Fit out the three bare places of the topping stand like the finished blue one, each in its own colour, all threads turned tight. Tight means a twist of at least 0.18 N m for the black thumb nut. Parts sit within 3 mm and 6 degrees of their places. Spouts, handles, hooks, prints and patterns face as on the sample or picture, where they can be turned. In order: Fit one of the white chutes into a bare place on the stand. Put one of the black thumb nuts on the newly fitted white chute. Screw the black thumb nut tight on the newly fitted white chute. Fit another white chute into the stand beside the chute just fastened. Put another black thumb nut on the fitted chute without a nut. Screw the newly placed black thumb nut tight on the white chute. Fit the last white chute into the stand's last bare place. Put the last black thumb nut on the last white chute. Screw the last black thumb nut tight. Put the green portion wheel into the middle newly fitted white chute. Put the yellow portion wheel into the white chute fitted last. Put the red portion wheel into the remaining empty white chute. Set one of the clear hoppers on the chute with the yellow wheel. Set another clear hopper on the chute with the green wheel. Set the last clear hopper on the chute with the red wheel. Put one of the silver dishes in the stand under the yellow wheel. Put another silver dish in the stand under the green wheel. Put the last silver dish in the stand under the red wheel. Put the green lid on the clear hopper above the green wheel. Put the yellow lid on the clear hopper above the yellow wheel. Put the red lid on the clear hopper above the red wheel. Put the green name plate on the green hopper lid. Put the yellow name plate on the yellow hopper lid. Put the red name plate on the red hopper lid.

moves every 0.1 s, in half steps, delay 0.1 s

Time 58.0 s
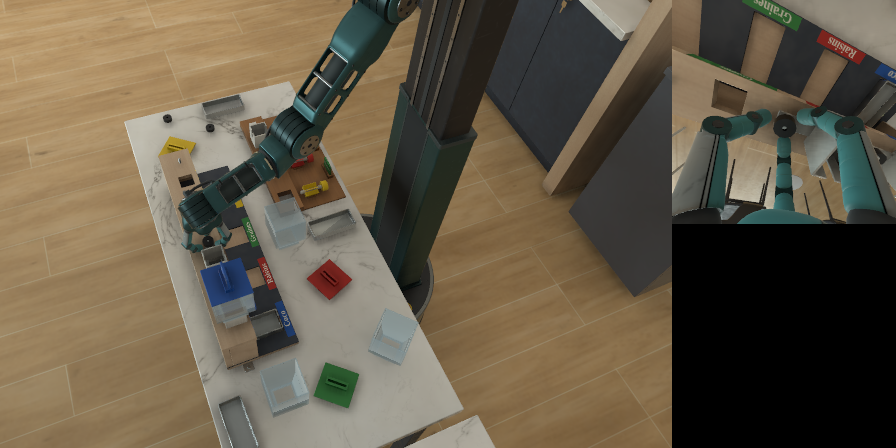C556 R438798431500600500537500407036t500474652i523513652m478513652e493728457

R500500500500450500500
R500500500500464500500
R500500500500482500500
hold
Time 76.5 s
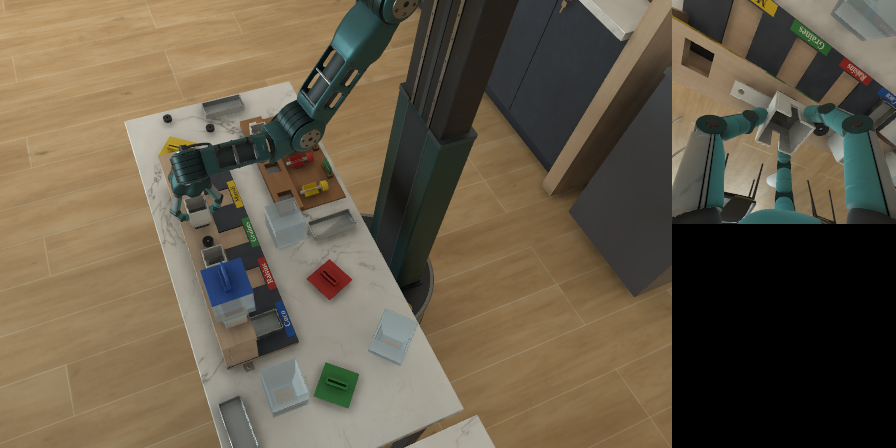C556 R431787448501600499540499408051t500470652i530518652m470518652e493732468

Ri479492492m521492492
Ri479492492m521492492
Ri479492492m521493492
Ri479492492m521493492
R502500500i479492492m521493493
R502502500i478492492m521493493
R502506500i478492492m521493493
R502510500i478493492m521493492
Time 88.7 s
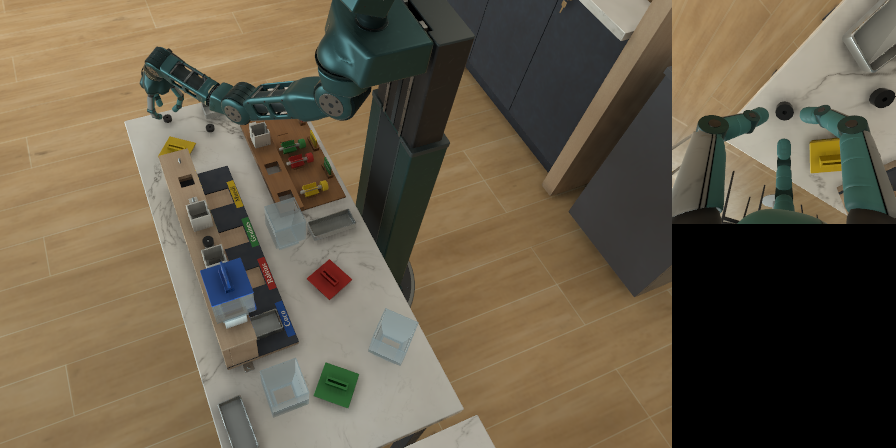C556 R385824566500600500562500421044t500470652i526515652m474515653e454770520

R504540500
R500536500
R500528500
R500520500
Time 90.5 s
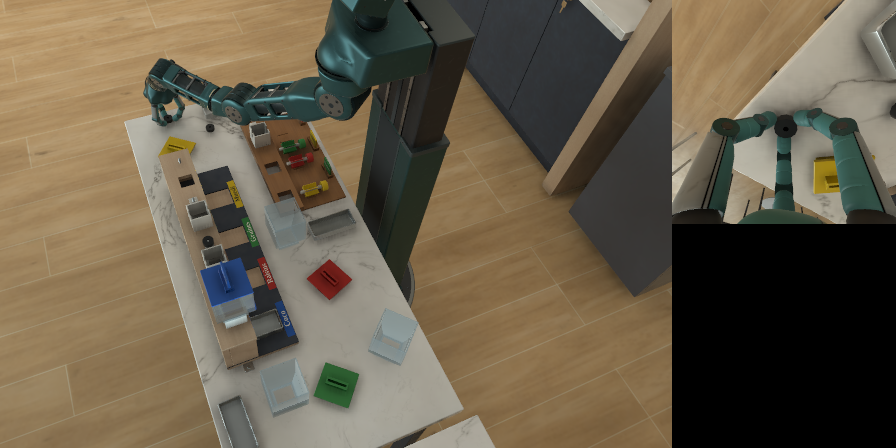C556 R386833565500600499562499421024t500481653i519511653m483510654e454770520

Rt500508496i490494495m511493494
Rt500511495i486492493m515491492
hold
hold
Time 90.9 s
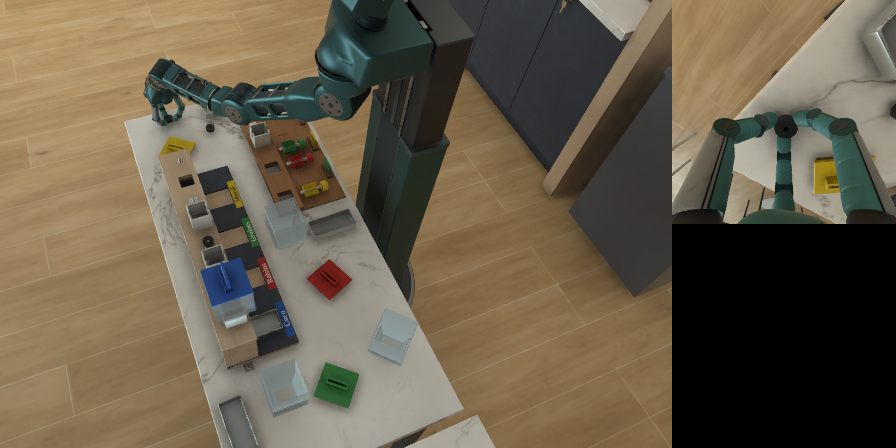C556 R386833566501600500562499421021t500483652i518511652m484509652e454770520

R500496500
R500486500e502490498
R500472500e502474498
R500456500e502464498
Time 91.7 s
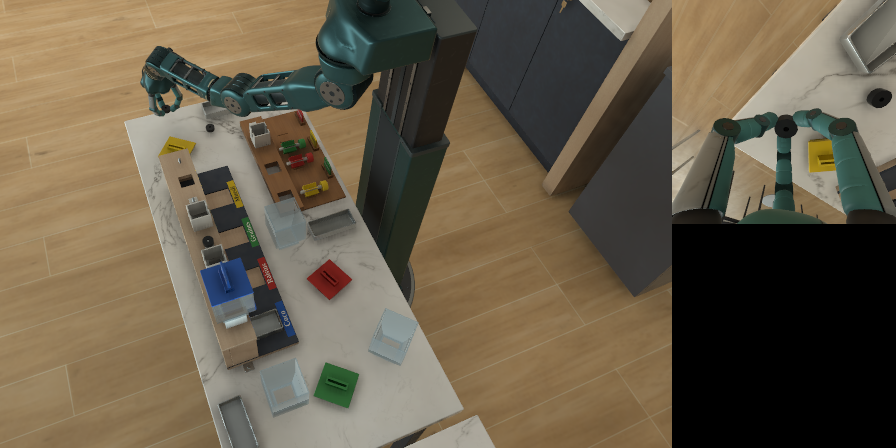C556 R386820566500600500562499421021t500483652i518511652m484509652e454760520

R500464500e500462498
R500460500e502462498
R500460500e502462498
R500464500e502462498
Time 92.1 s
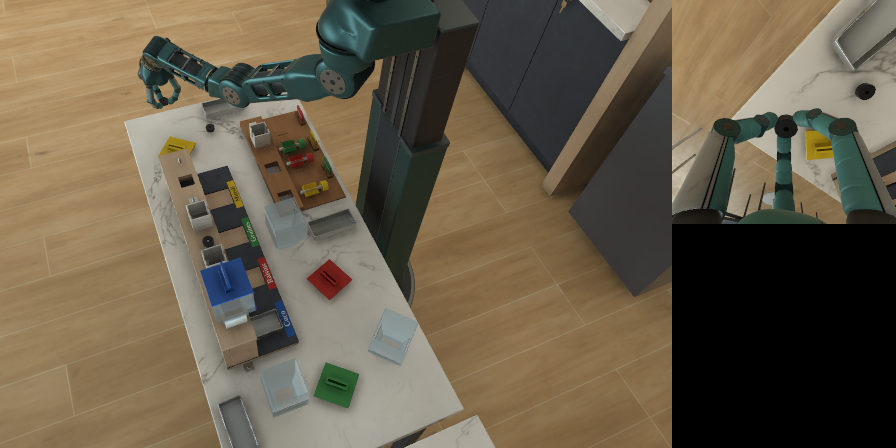C556 R386811566500600500562499421021t500483652i518511652m484509652e454752520

R500464500i486492493m513493493e502464498
R500464500e502464498
R500466500e502464498
R500474500e500464500
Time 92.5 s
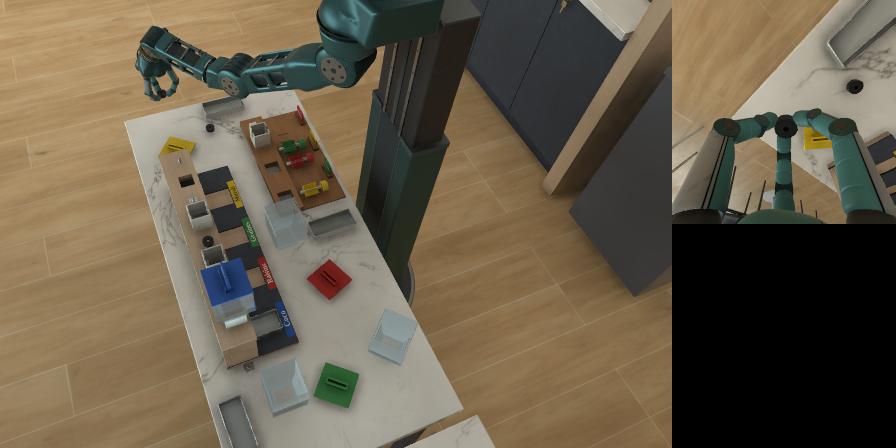C556 R386805566500600500562499421021t500483652i518510652m484509652e454744520

R500486500e500472500
Re502486500
hold
hold
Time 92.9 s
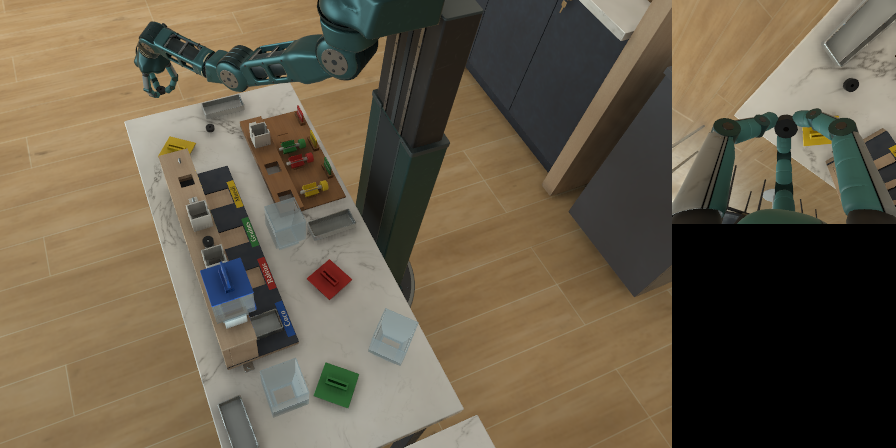C556 R386803566500600500562499421021t500483652i518510652m484509652e454740520

hold
hold
B493500500
B479500500
Rm513494493 B463500500
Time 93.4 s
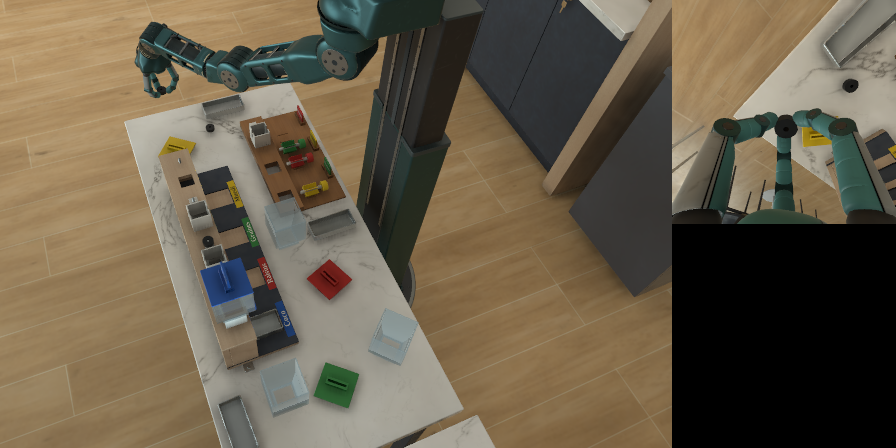C556 R388804566501600500562499421021t500483652i518510652m484509652e457740522

R508494504500500502500m513494493 B451500500
Rm513494493 B444500500
Rm513494493 B442500500
R500500498m513494494 B446500500
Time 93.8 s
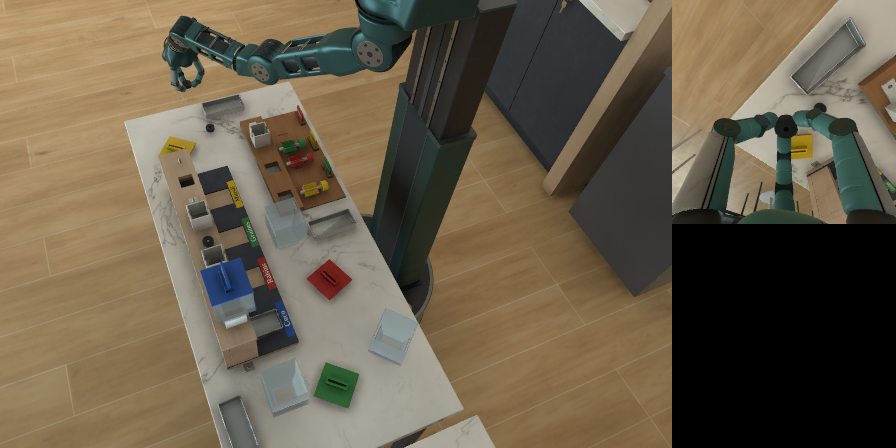C556 R410803576500600500562500421021t500483652i518510652m484509652e478740530

Rm513494494 B456500500
Rm513494494 B469500500
Rm513494493 B484500500
Ri486492492m513494493
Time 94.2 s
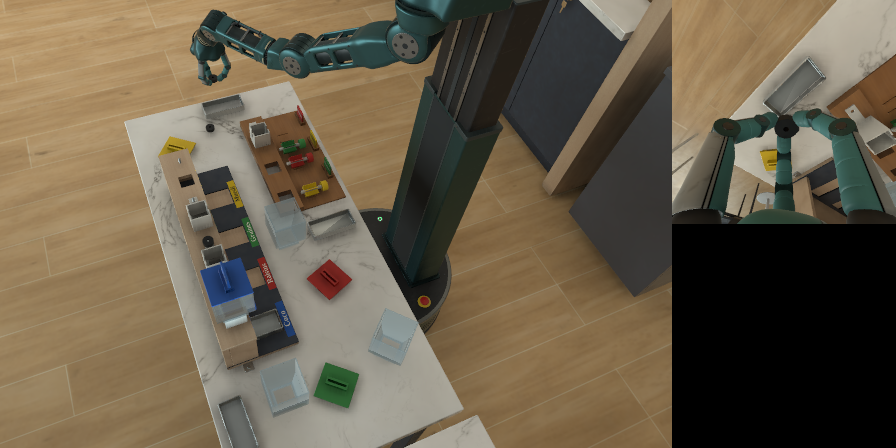C556 R424803581500600500562500421021t500483652i518510652m484509652e492741535

Rm513494493
Rm513494494
Ri487492493m513494494
Rm513494494
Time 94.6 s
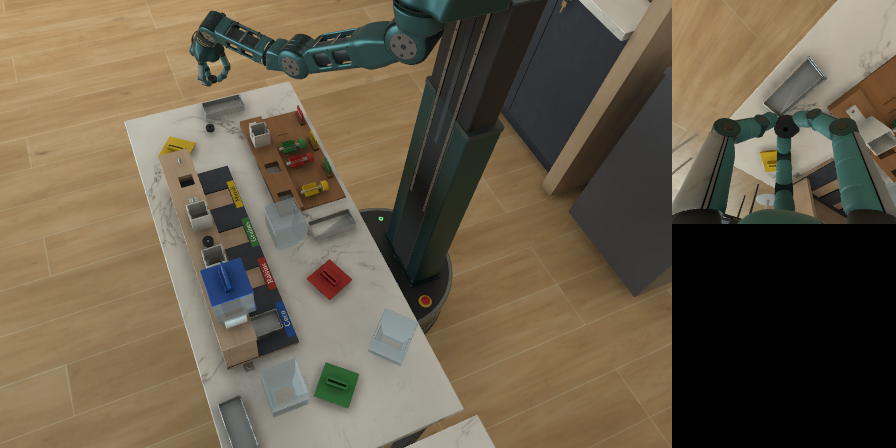C556 R423803581500600500562500421021t500483652i518510652m484509652e491741535

Rm514494494
Rm514494494
Rm514494494
Rm514494493
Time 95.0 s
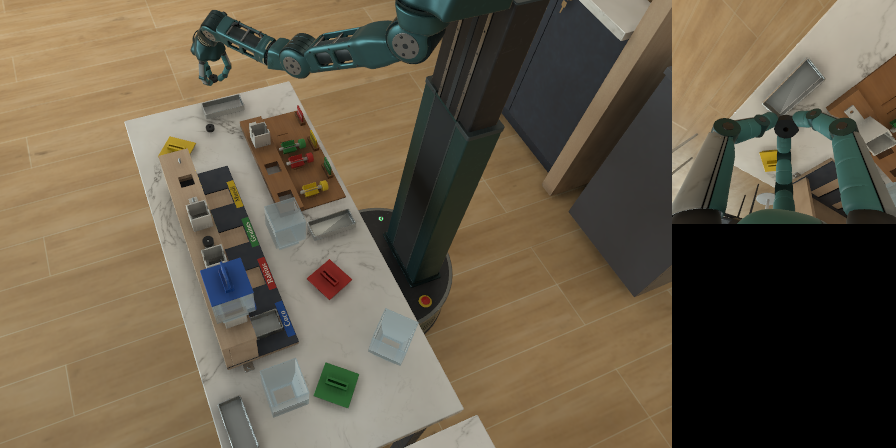C556 R423803581500600500562500421021t500483652i518510652m484509653e492741535

Rm514494493
R502498494m514494493
R502496478m514494493
R500494454m514494493
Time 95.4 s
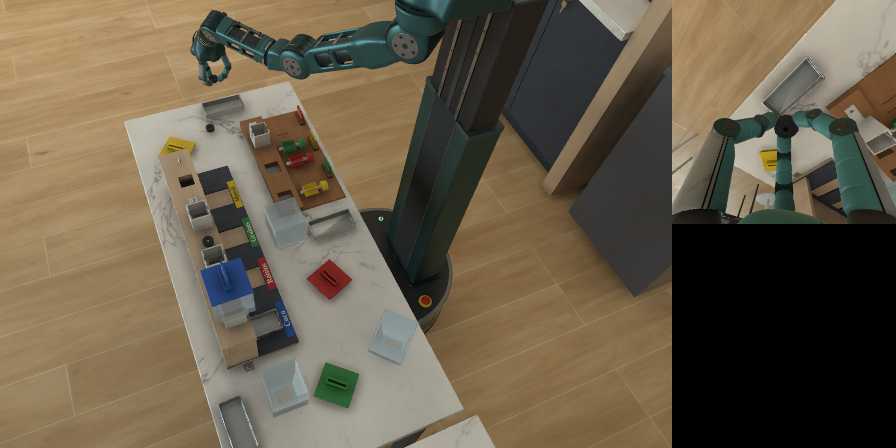C556 R423803578500600500562500421021t500483652i518510652m484509652e492742534

R499492426m514494493
R499488408m514494493
R501486398m514495493
R503486394m514495493
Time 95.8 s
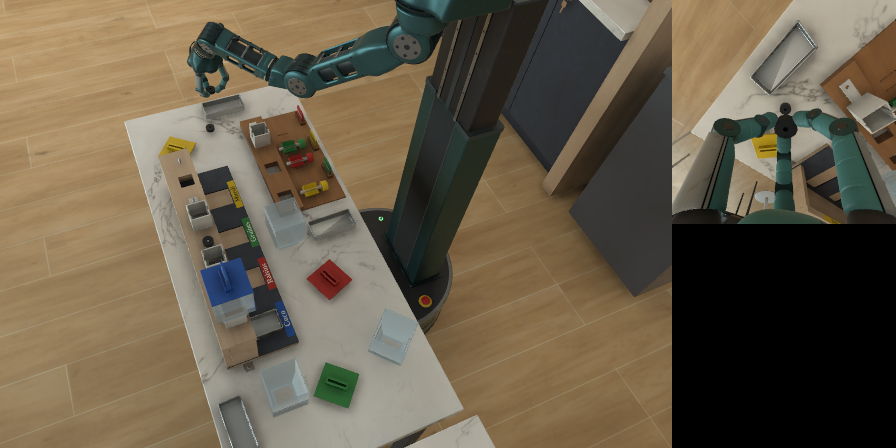C556 R423800561500600500562500421021t500483652i518510652m484509652e495751523

R503486394m514495493
R501486394m514495493
R499486394m514495493
R499486392m514495494
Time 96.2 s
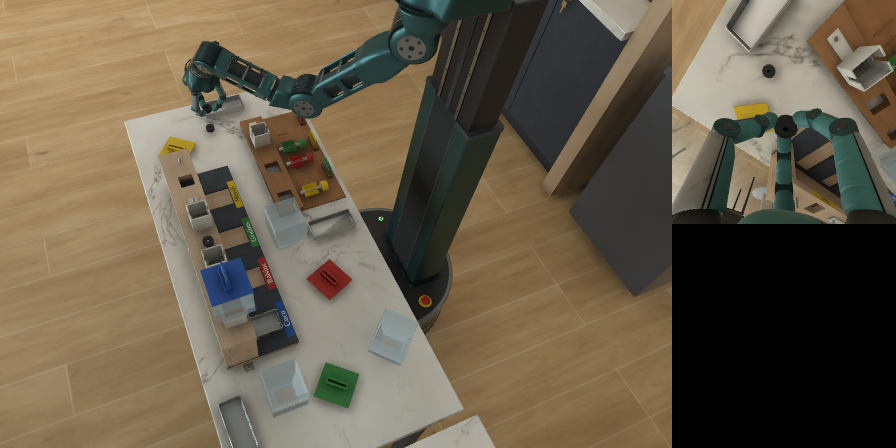C556 R423798538500600500562500421021t500483652i518510652m484509652e497756512

R501486394m513495494
R503488394m514495494
R501486394498500498500m514495493
R501486392m514495493
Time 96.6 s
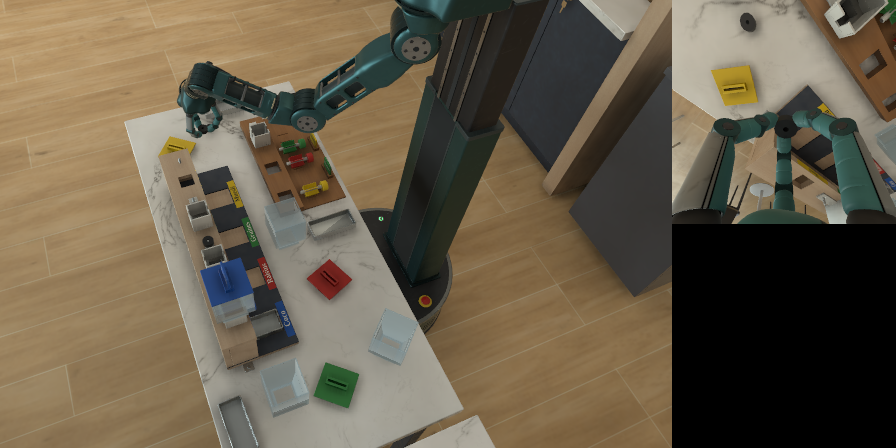C556 R424795515500600500562500421021t500483652i518510652m484509652e497757501

R499486394m514495493
R501486394m514495493
R501486394500500498500m514495494
R501486394m514495494
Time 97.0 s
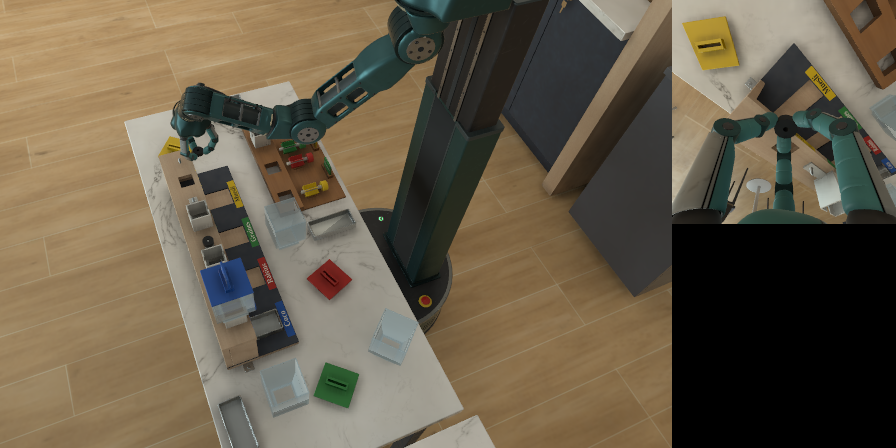C556 R424792492501600500562499421021t500483652i518510652m484509652e496755490

R501484396m514495494
R501486400m514495493
R501492410m514495493
R501498426m514495493
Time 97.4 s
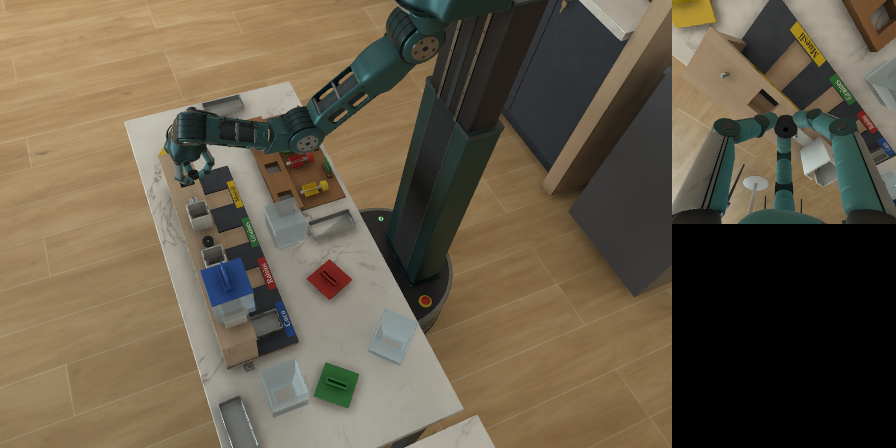C556 R424789469501600500562499421021t500483652i518510652m484509652e494750479

R500506450t501510495m514495493
R500514470m514495493
R500518488m514495493
R500516496m514495493
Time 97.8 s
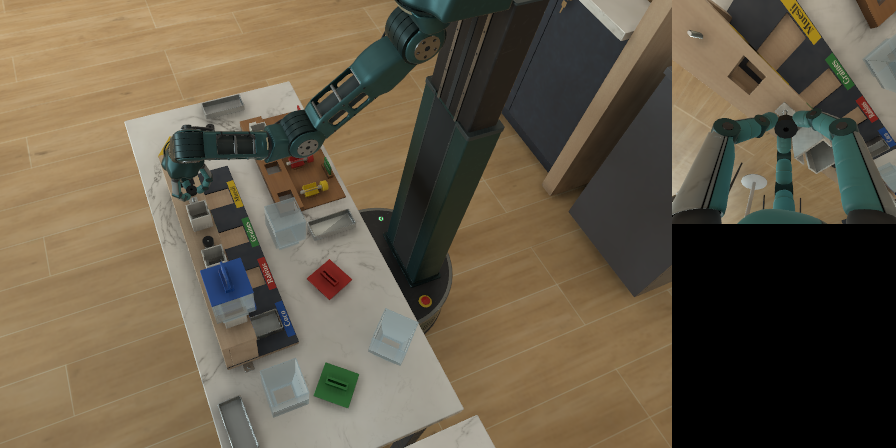C556 R424792463501600500562499421021t500483652i518510652m484509652e494748475

R500510500m514495493
Rm514495493
Rm514495494
Rm514495494
Rm514495494
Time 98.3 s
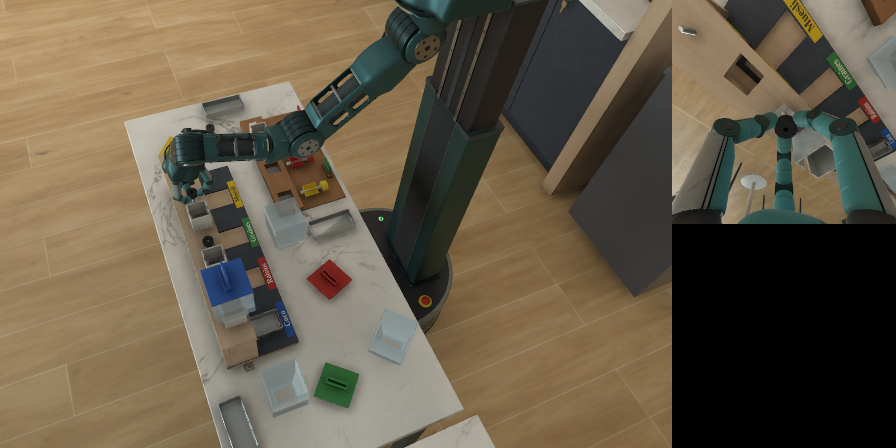C556 R424793463501600500562499421021t500483652i518510652m484509652e494748475

R498506502498498500500m514495493
R498510502m514495493
R498508500498498500500m514495493
R500504500m514495493
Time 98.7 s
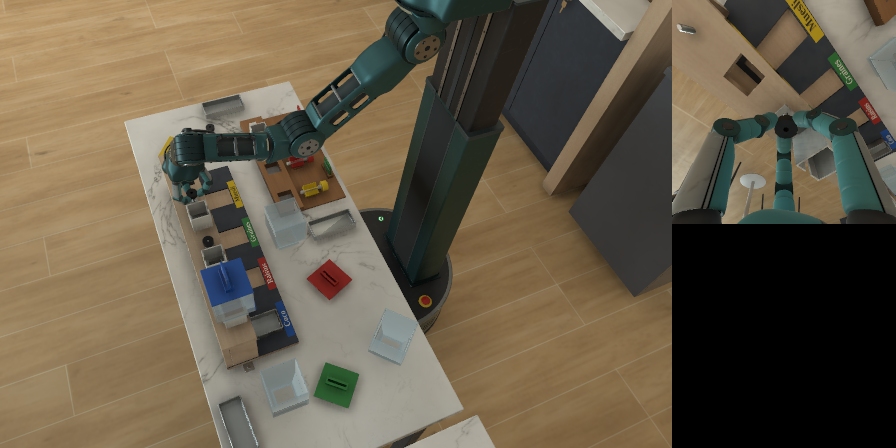C556 R424794463501600499563498422021t500483652i518510652m484509652e494748476

Rm514495493
Rm514495494
R500500500m514496494
Rm514496494
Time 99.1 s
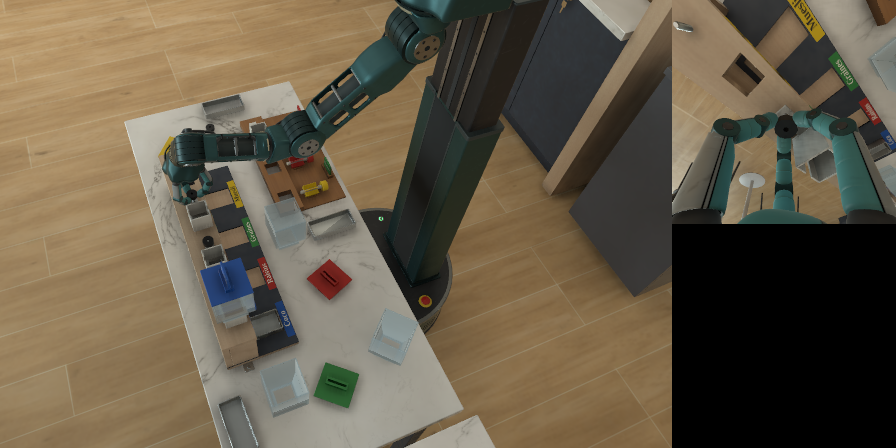C556 R424794464501600498563498422021t500483652i518510652m484509652e494749476

Rm514495493
R500502500502500500500m514496493
R500504498m514496493
R500506498m514496494
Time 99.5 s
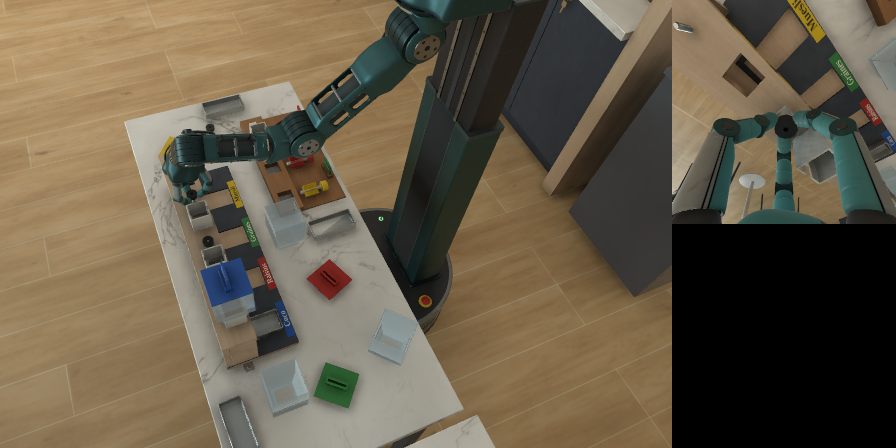C556 R424795463501600499563499422021t500483652i518510652m484509652e494749476

R500510500m514496494
R500516500m514496494
R500516500m514496494
Rm514496494
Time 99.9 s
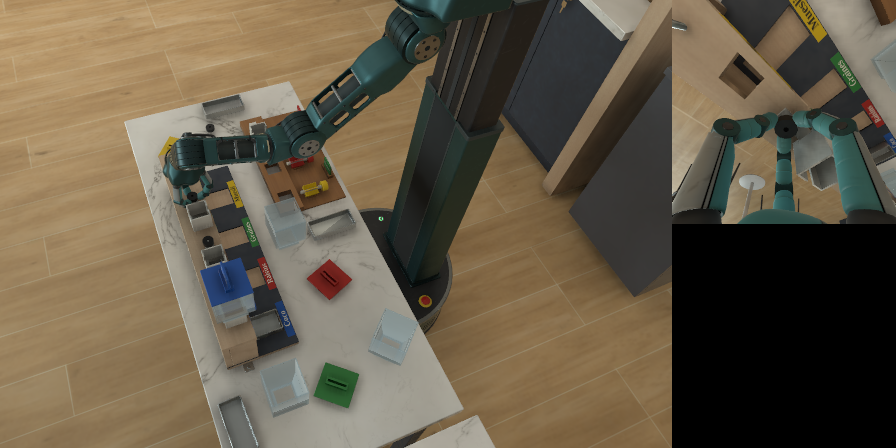C556 R424798463501600499563499422021t500483652i518511652m484509652e494749476

R500502500m514496494
Ri486492493m514496494
Rm514496494
R500502500500504500500t501509496m514496494
R500502500500516500500t501509496m514496494
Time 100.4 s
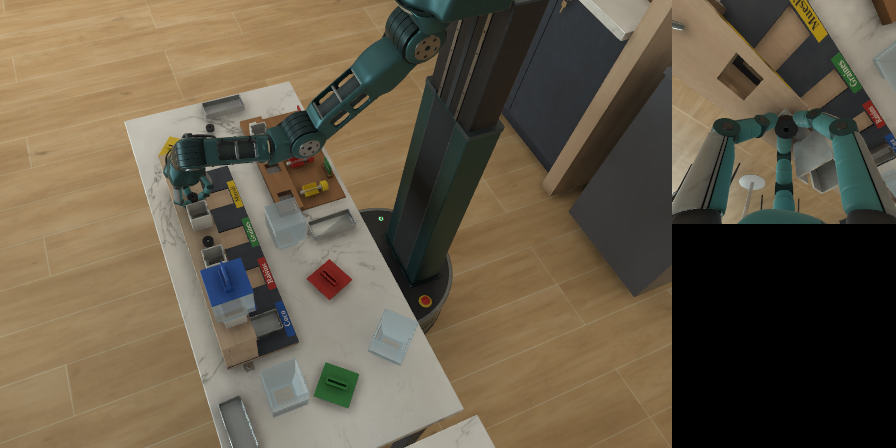C556 R424798464501600499562499422021t500483652i518510652m484509652e494749476

R500502500500530500500t501509496m514496494
R500502500500538500500t501509496m514496494
R500502500500542500500t501509496m514496494
R500502500500540500500t501509496m514496494
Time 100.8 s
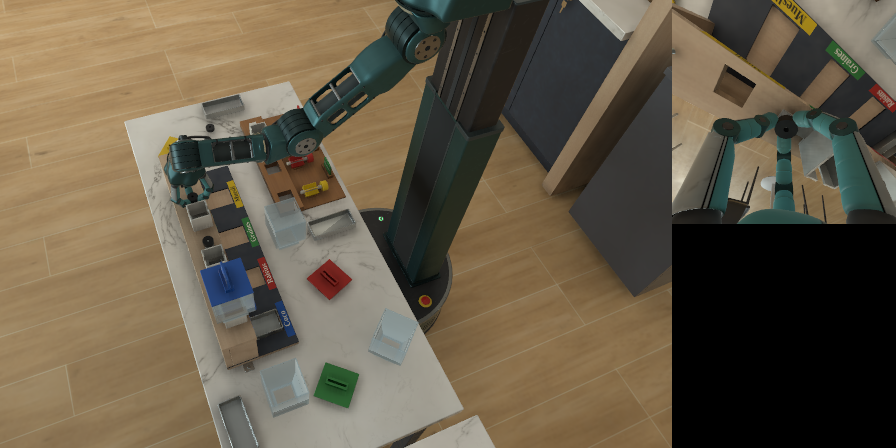C556 R424798464500600499540499408021t500483652i518510652m484509652e491745474

R500502500500532500500t501509496m514496494
R500502500500518500500t501509496m514496494
Rt501509496m514496494
Rt501509496m514496494
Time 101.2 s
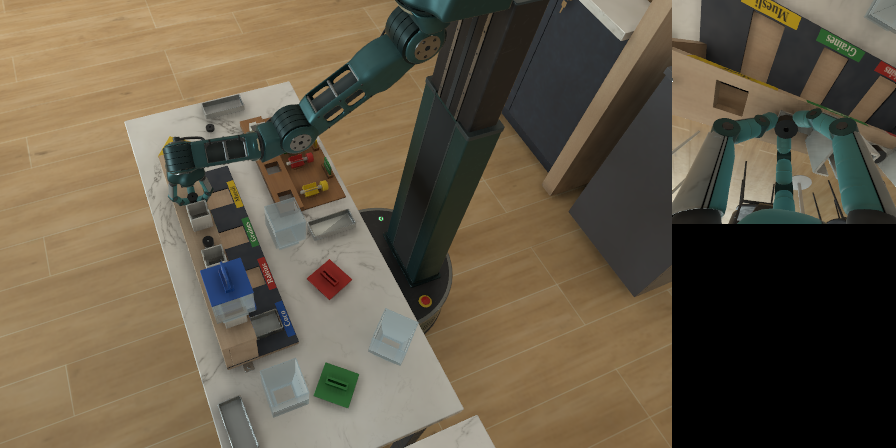C556 R424798464500600499526499403021t500483652i518510652m484509652e489742473

Rt501509496m514496494
Rt501508497i487493494m512497495
Rt501494503i499499501m501503501
Rt500472507i521512506m478515506
Rt500446504i545526504m454527504
Rt500446500i549528500m448530499
Rt500460494i535520495
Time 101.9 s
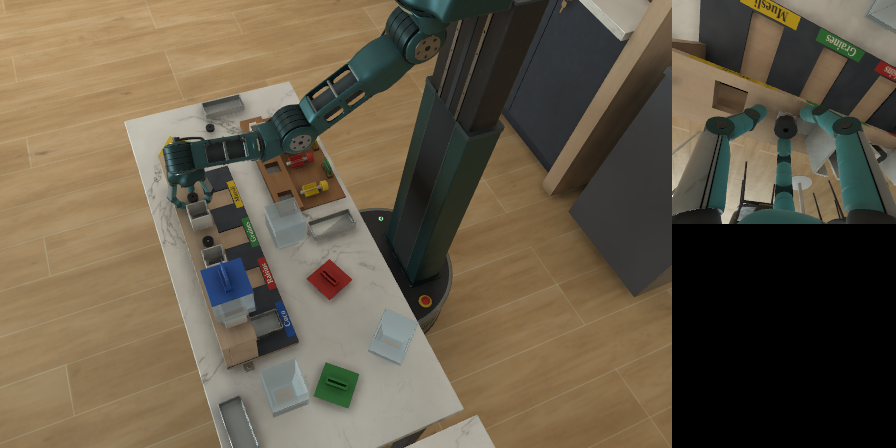C556 R424798464500600499526499403089t500445659i545526659m456526659e489742473

Ri519511494m480511494
Rt500490497
hold
R500500502t500497499
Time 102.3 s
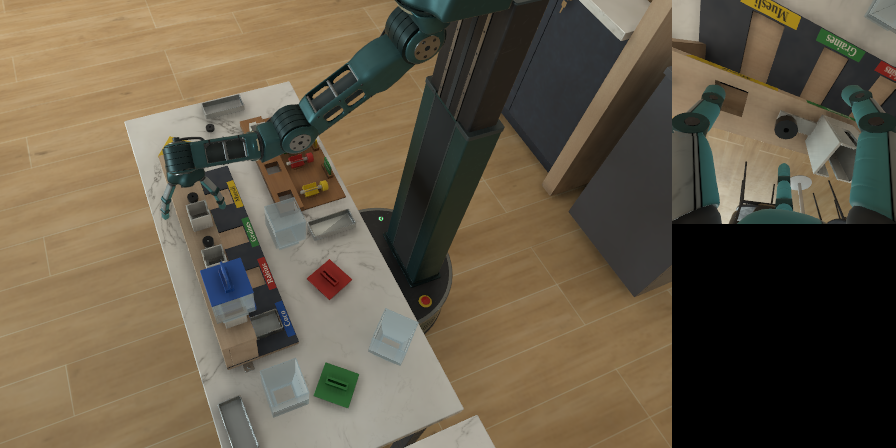C556 R424798464500600499526499403148t500416653i572542653m428542653e489742473

R504500514500498500500
R510498532502494500500t500501500
R517498552502490500500
R521498566502488500500
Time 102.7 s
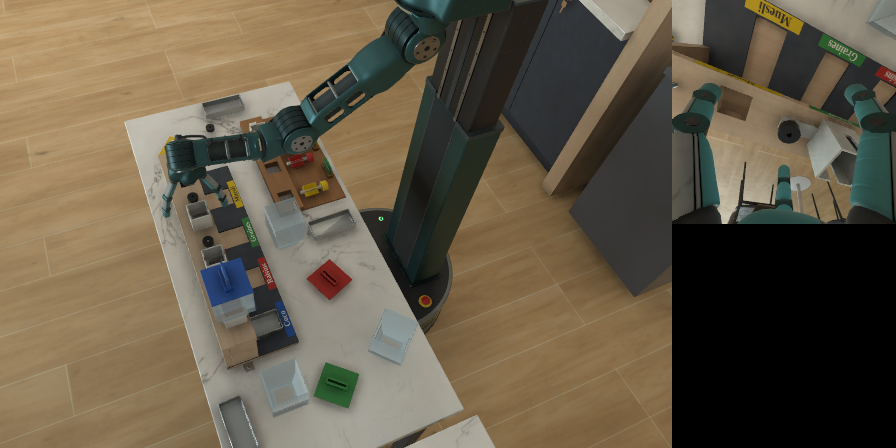C556 R425798468500600499529499404148t500415652i573542652m427542653e492747477

R523498572500488500500t500501500
R523498568500488500500
R517498552502490500500
R510500534502494500500
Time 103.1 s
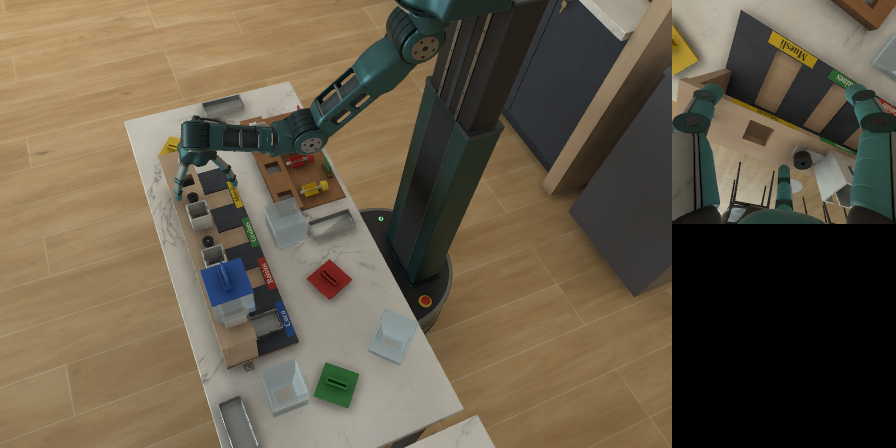C556 R430797483500600500537500407148t500416653i573542652m427542653e499756485

R504500516
hold
hold
hold
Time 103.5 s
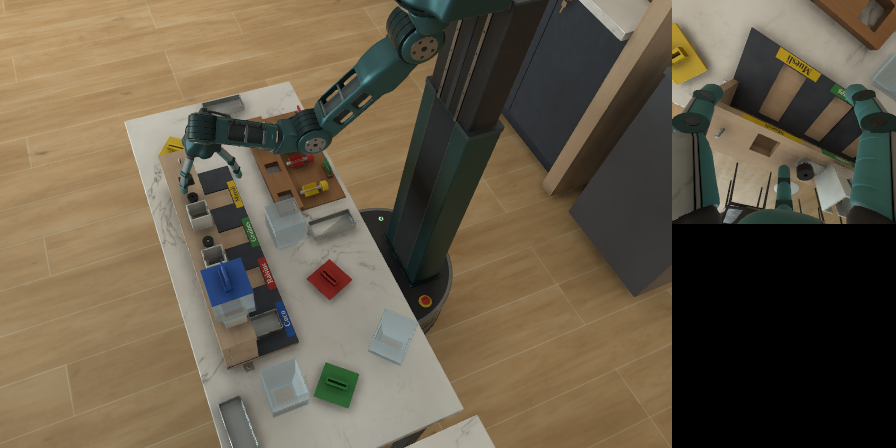C556 R431797486500600500539500408148t500416653i573542652m427542653e499757486

hold
R512500496
R524500492
R528500492
R526500494
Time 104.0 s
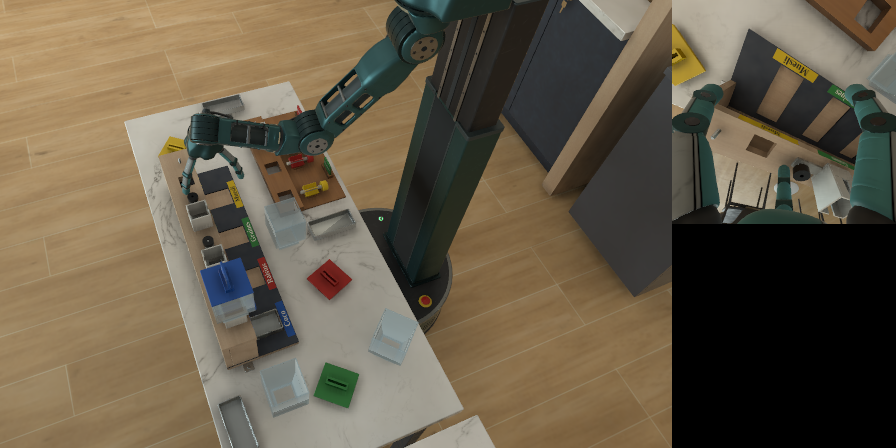C556 R435797485500600500539500408148t500416653i573542652m427542653e502759486

R526500494
R530502488
R528502478
R522502472
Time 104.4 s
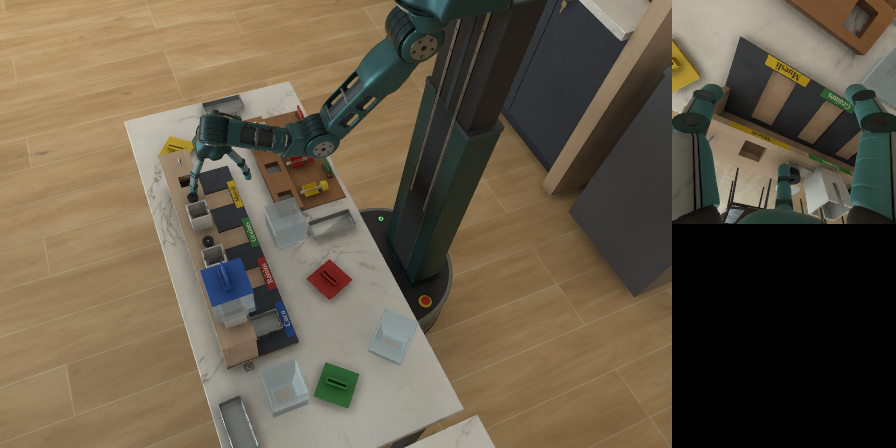C556 R440797484500600500537500407148t500416653i573542652m431540654e506762486

R510500470m495503498
R498500470m494504497
R488500474m491505496
R480502478m489506496
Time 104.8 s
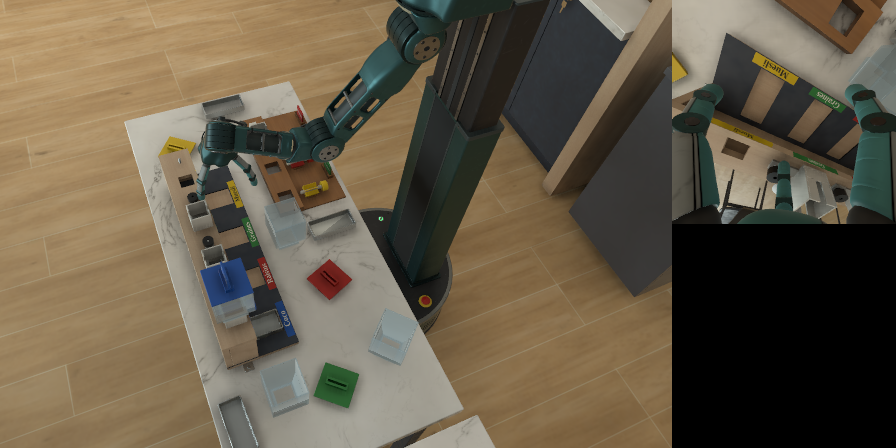C556 R442797479500600500539500408147t500416653i573542652m433539655e506762483

R472500486m489506495
R466500496m488507495
R464498508
R472500518
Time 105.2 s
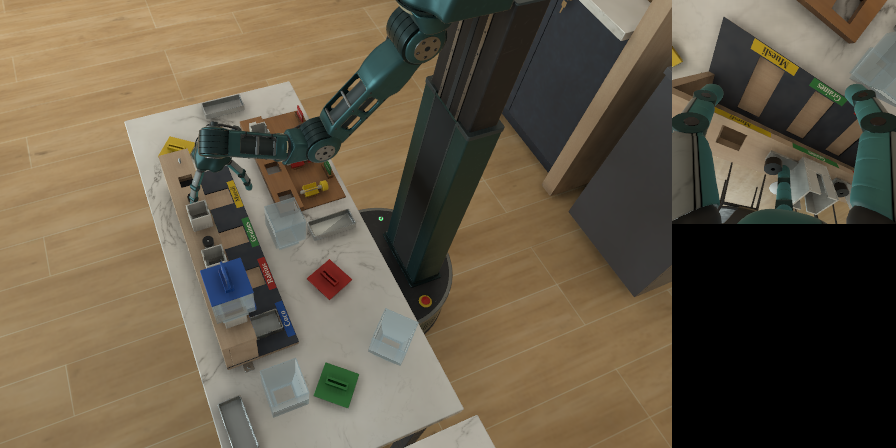C556 R436797476500600501540500408148t500416653i573542652m421545650e502758482

R482500524m502499501
R490500524m505497502
R500498524m506496503
R508498522m506497502
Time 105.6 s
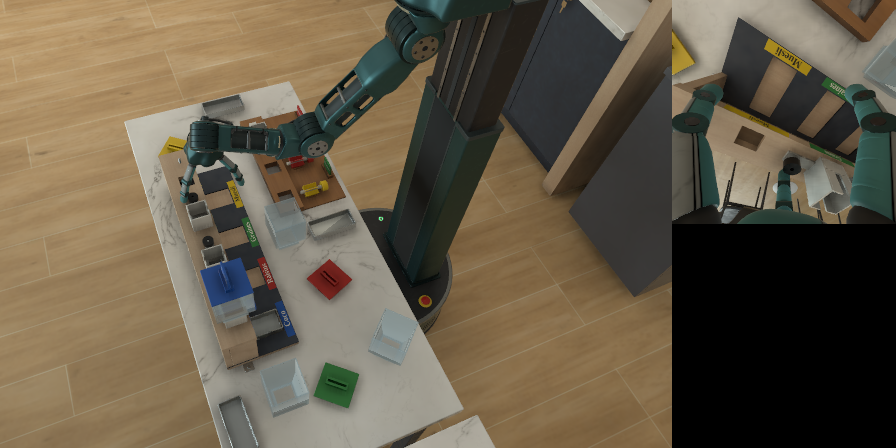C556 R433797481500600500539500408148t500416652i573542652m422545650e501758484

R516500520m506496503
R524500514m507496503
R532500504m508496503
R534502494m508496503
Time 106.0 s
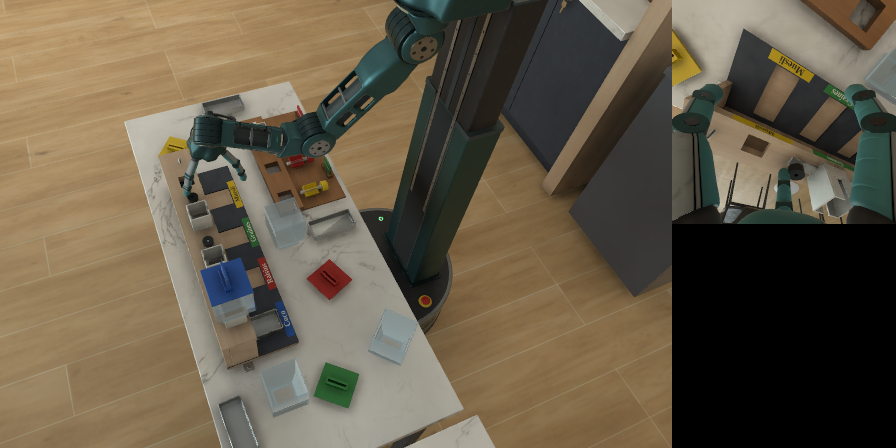C556 R436797485499600500537501407148t500416653i573542652m426543652e504760486

R532502480
R526504472
R512502470m499500500
R502500472m497502499
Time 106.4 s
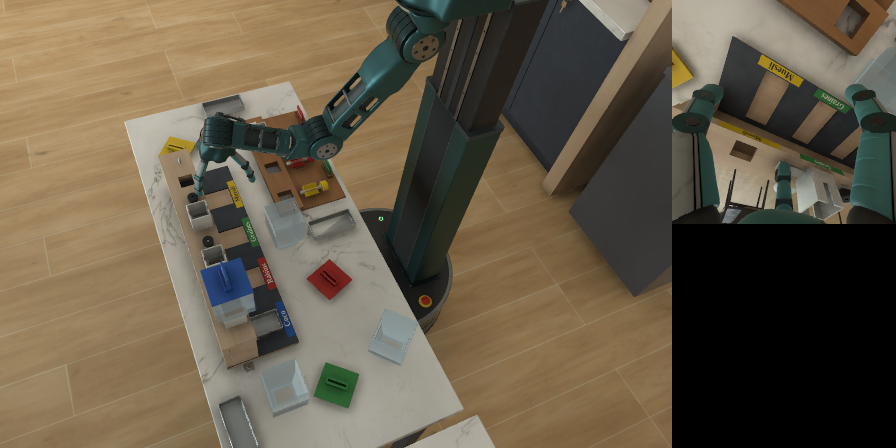C556 R442797481500600501538501408146t500416653i573542652m435538655e507762485

R492500476m494504498
R482500480m491505497
R474500486m489506496
R468500494m488507496
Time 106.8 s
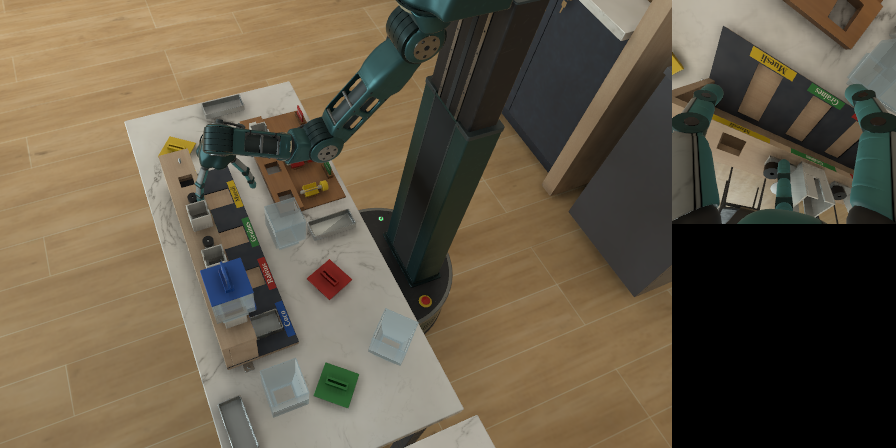C556 R440797476501600500540500408146t500416653i573542652m435538655e505760482

R464500506m487508495
R464500520m489506495
R474500528
R486498528m500500499
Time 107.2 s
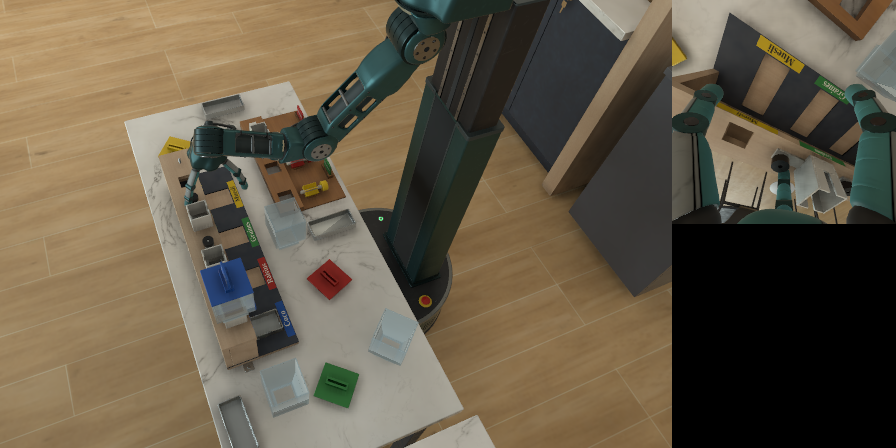C556 R434798478500600500540500408148t500416653i573542652m421545650e501757483

R498498524m504497502
R508498520m506497503
R516500518
R522500514m506496503
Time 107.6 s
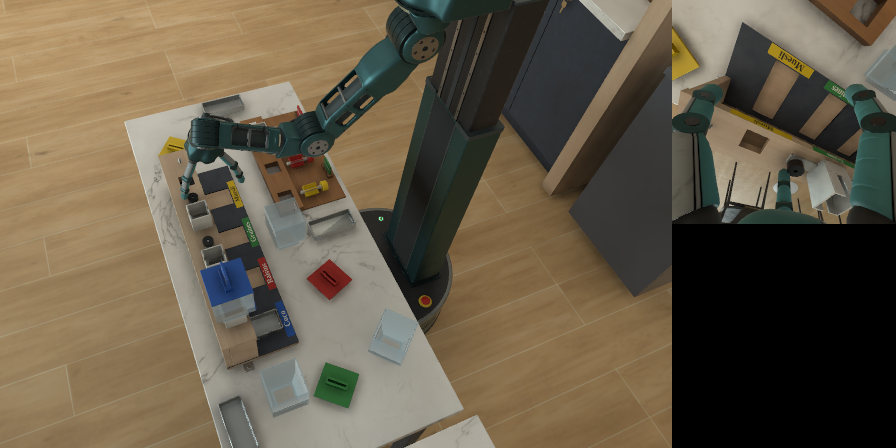C556 R434797483500600500539500408148t500416653i573542652m421545650e502759485

R528500506m508495504
R534500496m509495504
R534502484m508495503
R530504472
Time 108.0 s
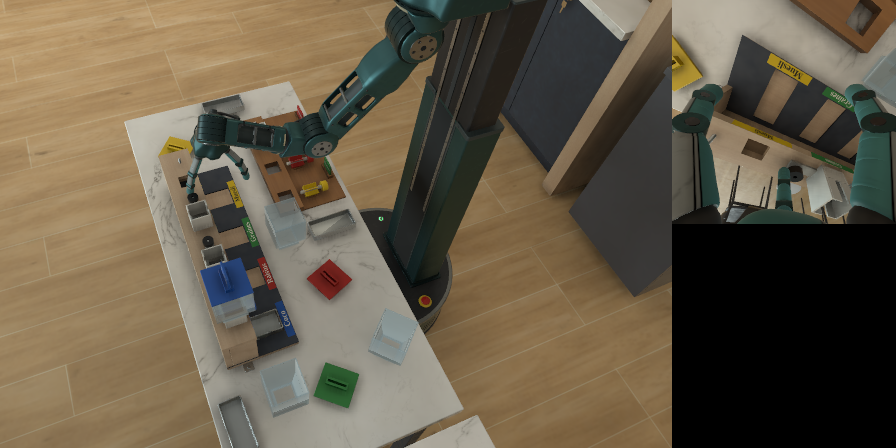C556 R438797485499600500536500407148t500416653i573542652m428541653e505762486

R516504466
R504500470m498501500
R492500476m495503499
R484500480m493504498
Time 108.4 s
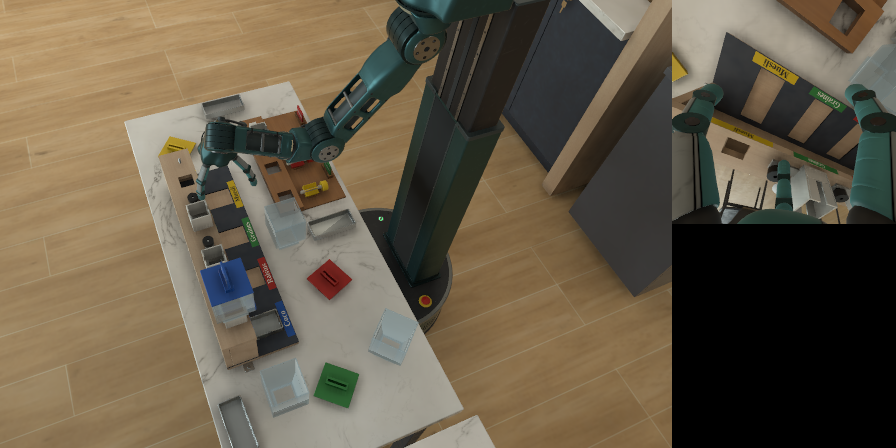C556 R442797479500600501539501408147t500416653i573542652m434538655e506762483

R476500486m492505497
R470500492m489507495
R464500504m487507495
R462500516m487508494
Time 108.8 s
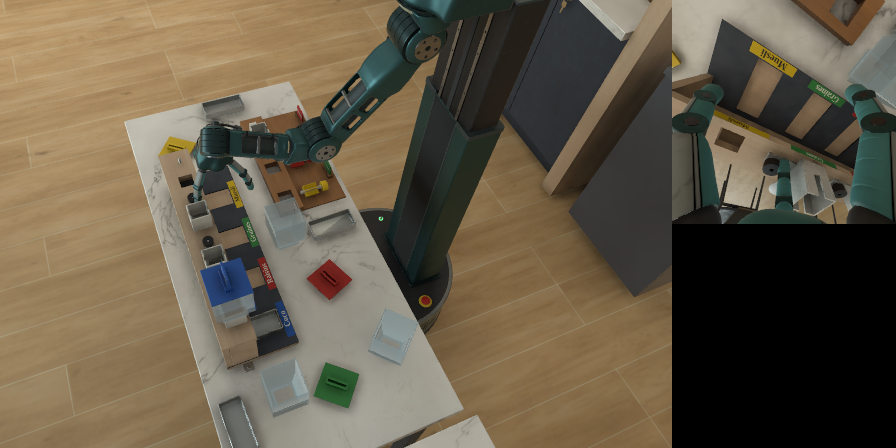C556 R439797475501600500541500409148t500416653i573542652m431540654e503759482

R470498528m493504496
R484498532
R498498526m503498502
R504498522m505497503
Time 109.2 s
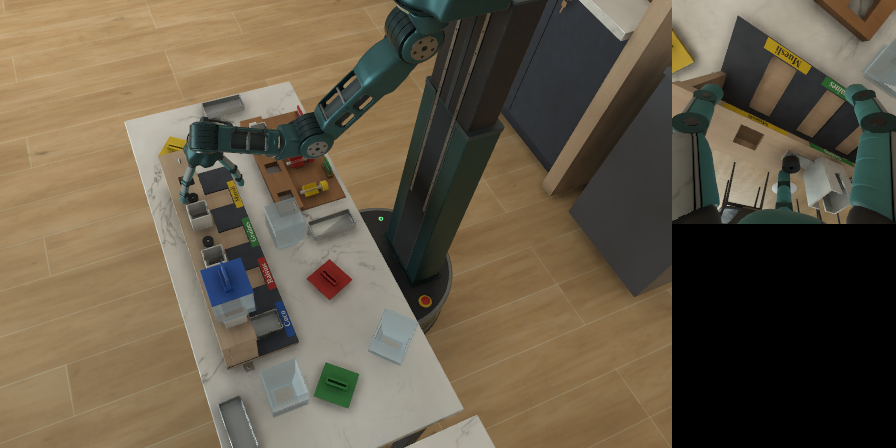C556 R433797481500600500539500408148t500416653i573542652m421546649e500757484

R500500520m505497503
R494502522m506497503
R490502516m505497502
R488500510m502499501
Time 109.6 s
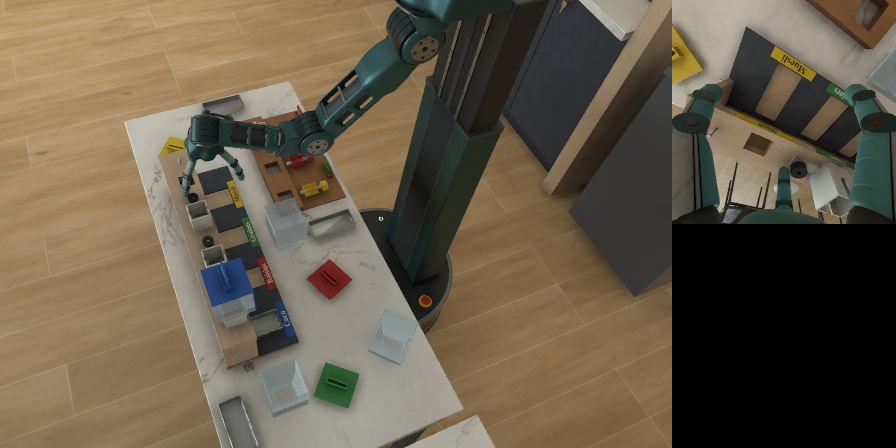C556 R432797485500600500539500408148t500416653i573542652m427542653e500758486

hold
hold
hold
hold
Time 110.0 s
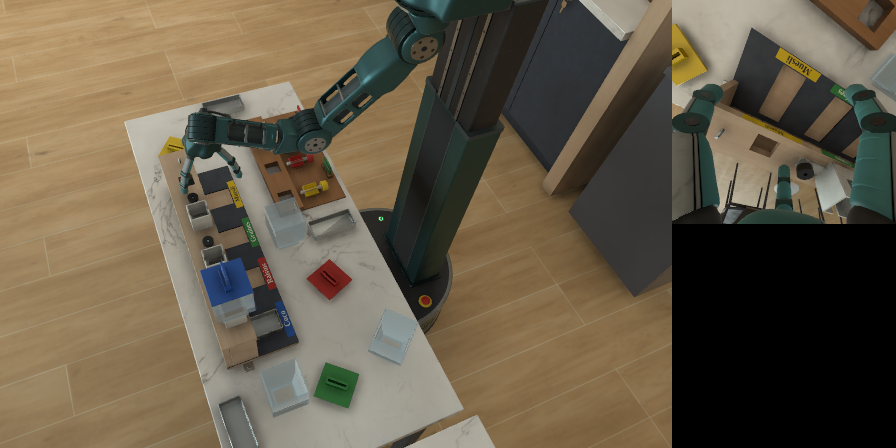C556 R431797486500600500539500408148t500416653i573542652m427542653e500757486

R498500500
hold
hold
hold
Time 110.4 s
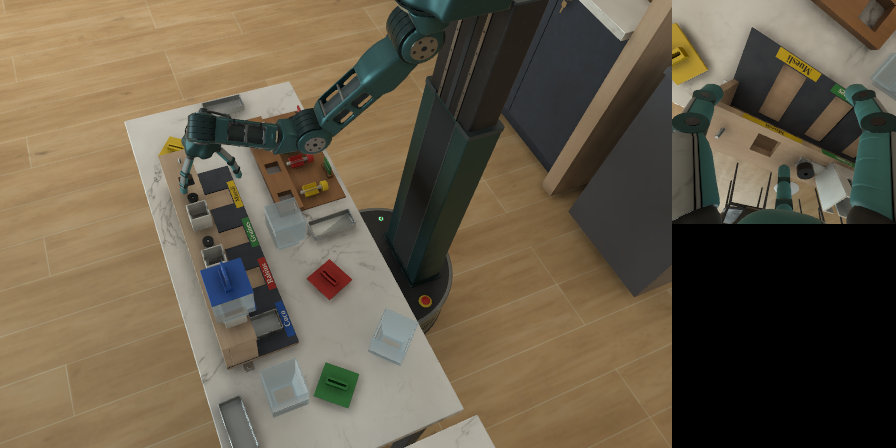C556 R431797486500600500539500408148t500416653i573542652m427542653e499757486

R512500496
R524500494
R528500494
R528500494
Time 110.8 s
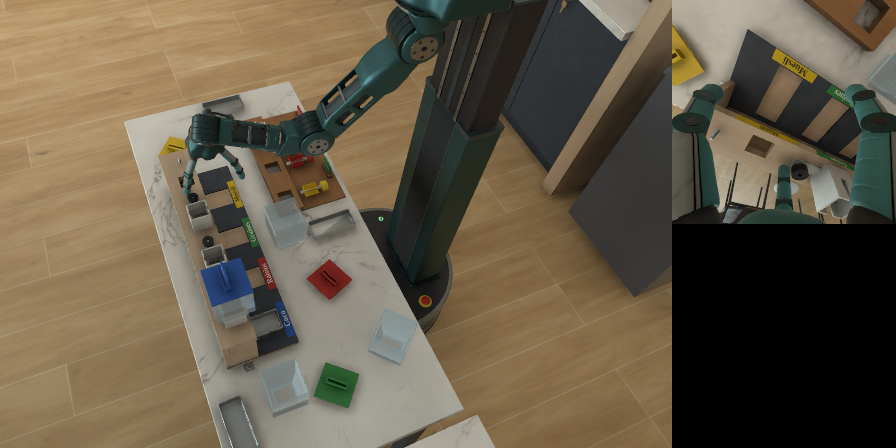C556 R435797485499600500539501408148t500416653i573542652m427542653e502759486

R526500492
R528500488m499501499
R526502480500496498500
R522502472m496502498
